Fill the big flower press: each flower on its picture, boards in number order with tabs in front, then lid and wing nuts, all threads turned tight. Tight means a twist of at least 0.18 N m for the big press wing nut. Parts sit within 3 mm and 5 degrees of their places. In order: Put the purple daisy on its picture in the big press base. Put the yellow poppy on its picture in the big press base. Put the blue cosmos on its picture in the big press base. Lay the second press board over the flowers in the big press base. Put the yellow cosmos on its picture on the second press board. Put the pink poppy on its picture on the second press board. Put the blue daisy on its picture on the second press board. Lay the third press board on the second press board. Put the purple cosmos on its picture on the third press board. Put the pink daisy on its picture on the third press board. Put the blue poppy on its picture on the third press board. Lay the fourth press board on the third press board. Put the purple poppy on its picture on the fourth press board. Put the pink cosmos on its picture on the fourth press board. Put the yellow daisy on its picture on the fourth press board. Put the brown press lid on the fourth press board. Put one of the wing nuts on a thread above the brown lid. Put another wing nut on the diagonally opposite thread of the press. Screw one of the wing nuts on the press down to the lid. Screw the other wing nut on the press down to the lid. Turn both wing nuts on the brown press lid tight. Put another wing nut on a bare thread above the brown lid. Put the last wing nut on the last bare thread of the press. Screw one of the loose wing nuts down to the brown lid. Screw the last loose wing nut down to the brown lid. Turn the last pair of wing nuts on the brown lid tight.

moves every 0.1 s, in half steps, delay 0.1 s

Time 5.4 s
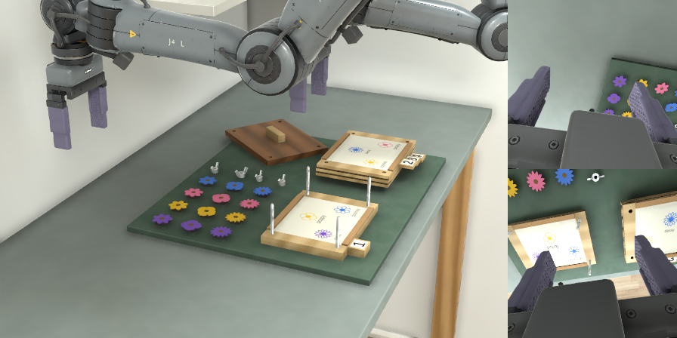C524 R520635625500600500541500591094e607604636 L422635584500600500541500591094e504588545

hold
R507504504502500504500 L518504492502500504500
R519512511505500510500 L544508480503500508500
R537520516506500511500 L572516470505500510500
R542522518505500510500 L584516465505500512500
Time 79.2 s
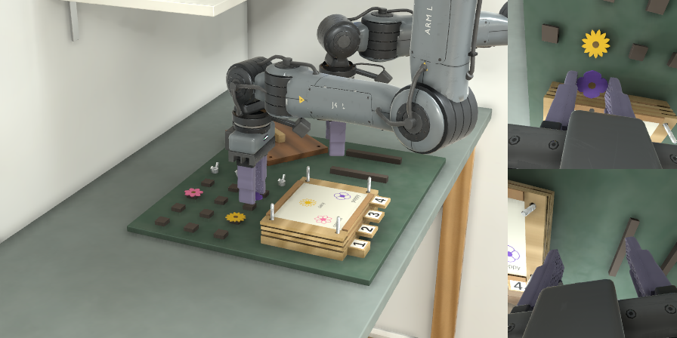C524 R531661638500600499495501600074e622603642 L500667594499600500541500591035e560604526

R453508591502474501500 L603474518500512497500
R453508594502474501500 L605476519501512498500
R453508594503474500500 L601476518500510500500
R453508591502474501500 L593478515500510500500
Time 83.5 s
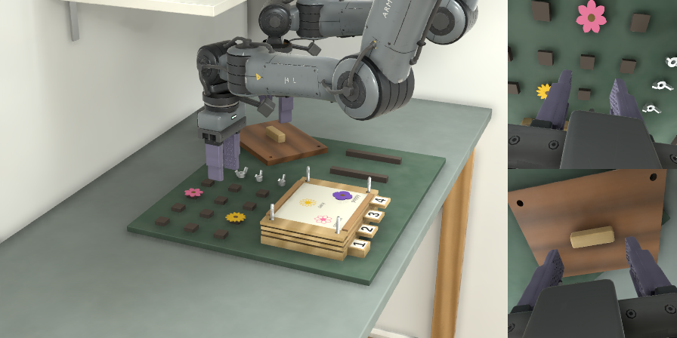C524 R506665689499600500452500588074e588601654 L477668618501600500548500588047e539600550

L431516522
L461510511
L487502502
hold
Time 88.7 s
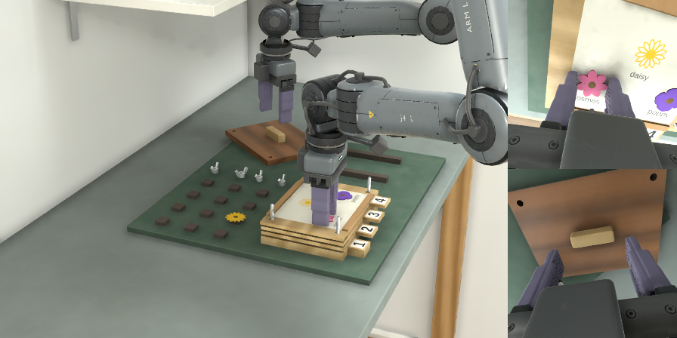C524 R506666689500600500452500587074e588601654 L525671578500600500535500594042e575598504

hold
hold
hold
L483476507
L463452515
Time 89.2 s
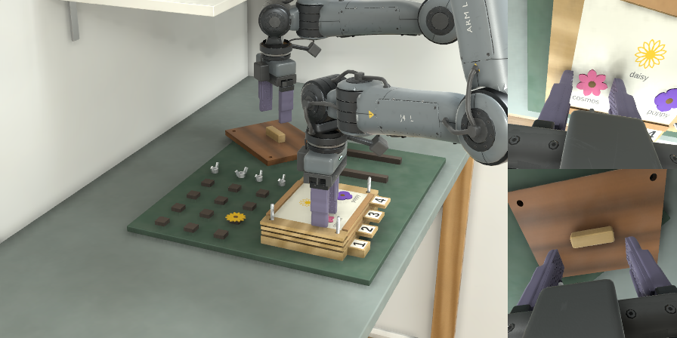C524 R506666689500600500452500587074e588601654 L524669578500600500535500594044e575598505

L437452530502502501503
L421468540
L411486545
L411502545
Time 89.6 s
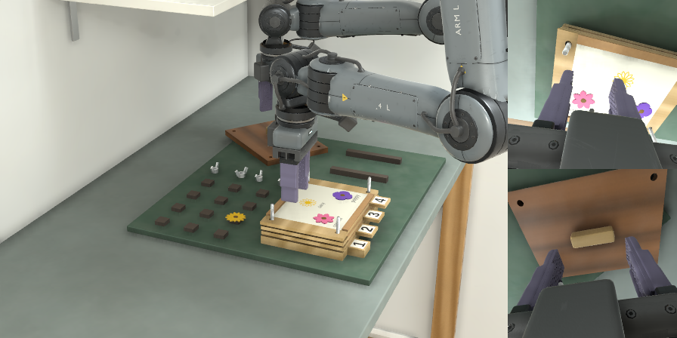C524 R506666689500600500452500587074e588601654 L510661585500600501536500593044e571601514

L414522542500500500503
L419536538
L432540533
L449536525
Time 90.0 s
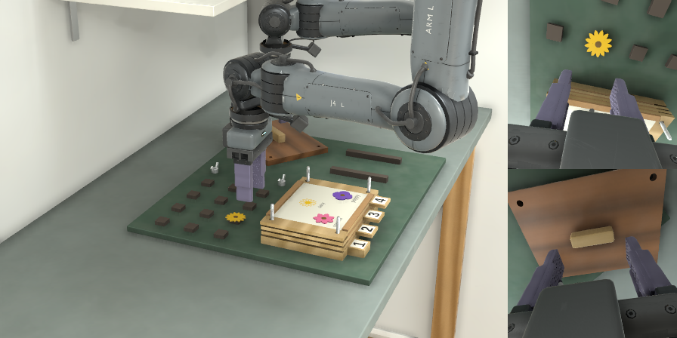C524 R506665689499600500452500588074e588601654 L491667594500600500536500593047e558604530

L471520512
hold
L500500500
hold
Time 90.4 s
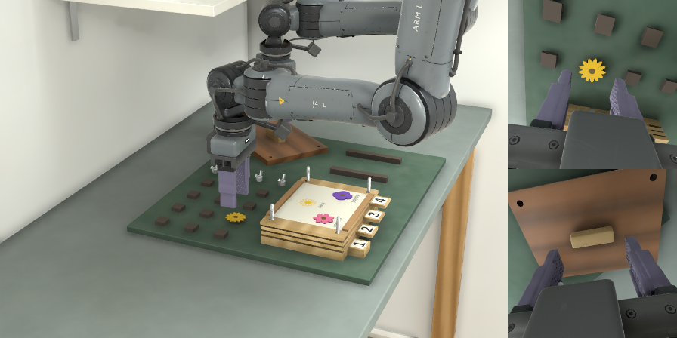C524 R506666689500600500452500587074e588601654 L486671596500600500536500593047e552604535

L500504500
L503518500
L503534500500502500500
L500538500
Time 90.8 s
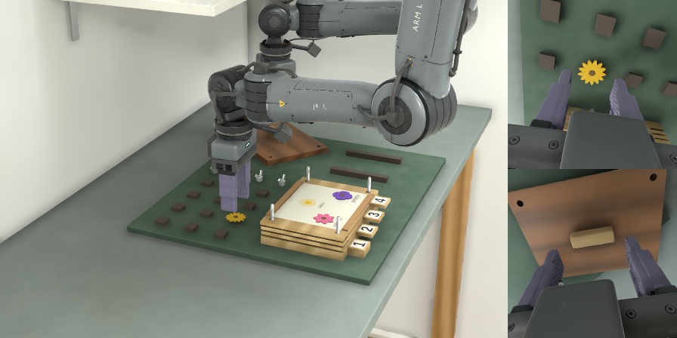C524 R506666689500600500452500587074e588601654 L486674596500600500536500593047e552604535

L500532500
L500520500
L500510500
L500504500
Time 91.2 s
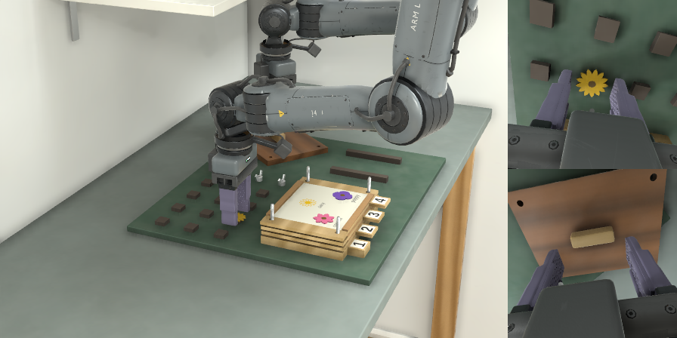C524 R506666689500600500452500587074e588601654 L486680596500600500537500593047e551604536

hold
L500500500500500500486
hold
hold
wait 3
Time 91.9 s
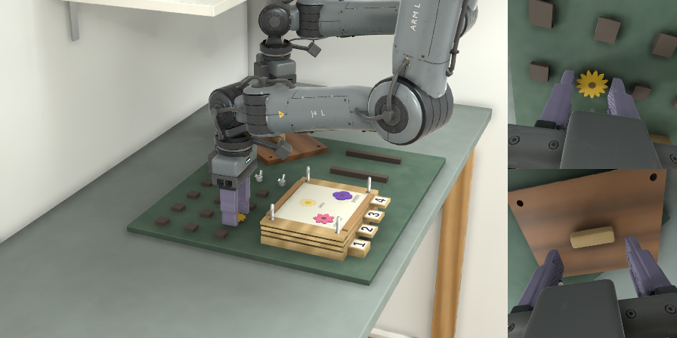C524 R506666689500600500452500587074e588601654 L486680596500600500537500593035e551604536

hold
hold
L513474500
L530448499500504500500
L552444495500506500500
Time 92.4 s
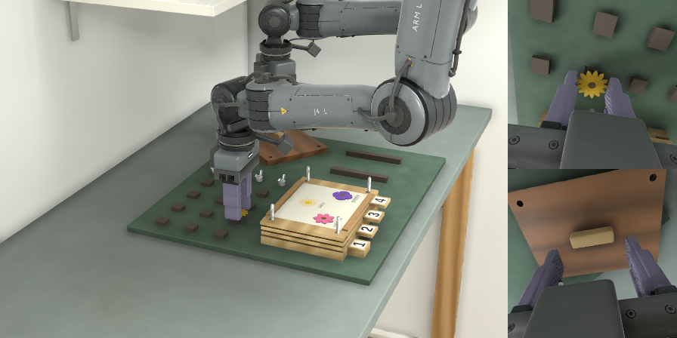C524 R506665689499600500452500587074e588601654 L488676596500600501537500593035e552604535

L570448492498506499500
L583454493498506499500
L585458494500508500500
L577464493500506500500
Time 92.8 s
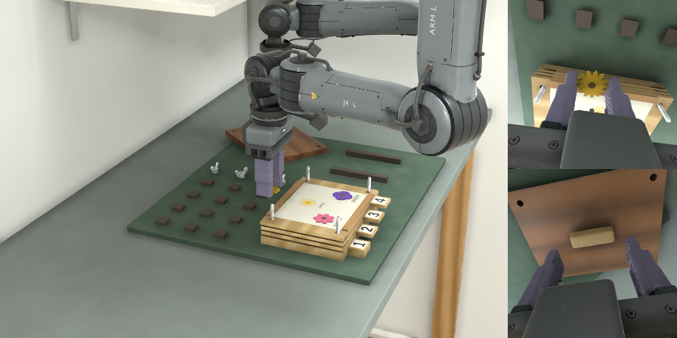C524 R506666689500600500452500587074e588601654 L506663595500600500543500590035e562604523

L566472494498506499500
L548480497
L531488498
L517494499
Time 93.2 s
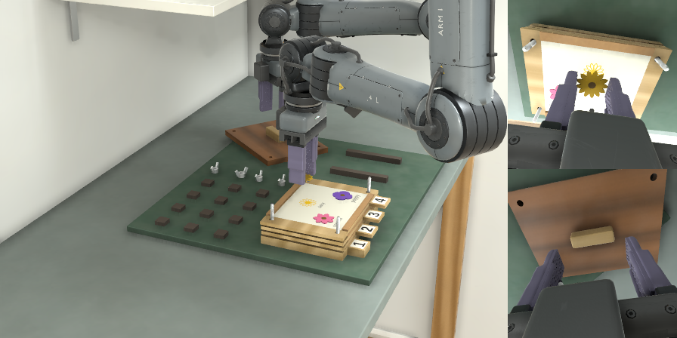C524 R506666689500600500452500587074e588601654 L518659594500600500545500589035e565603517

L508496499500500500500
hold
hold
L502500501
hold
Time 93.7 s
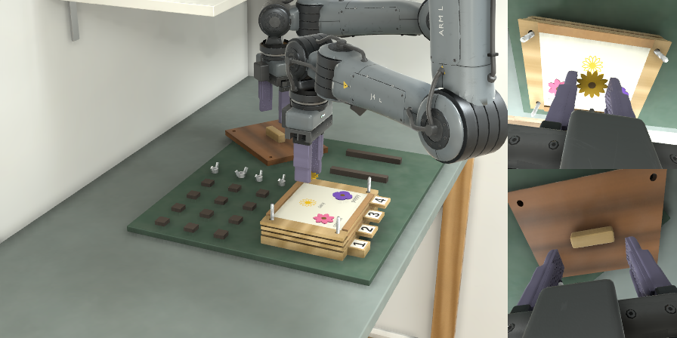C524 R506666689500600500452500587074e588601654 L519658594500600500545500589035e565603516

R500504500 L500504500
R500526500 L500526500
R500546500 L501548498
R502550501 L503554500
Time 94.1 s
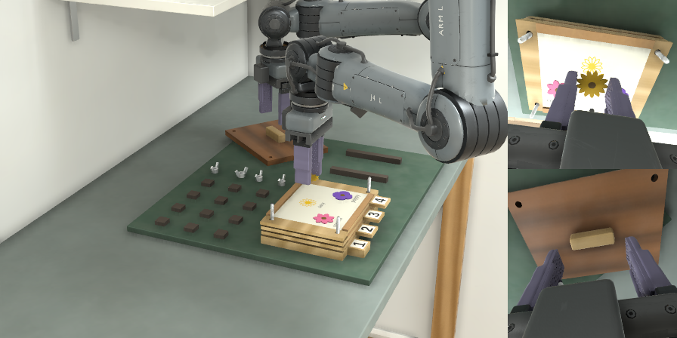C524 R506670689500600500452500588074e588601656 L519662594500600500545500589035e565603516

R500544500500502500500 L500546500
R500528500 L499530502
R500512500 L499512502
R500504500 L500504500
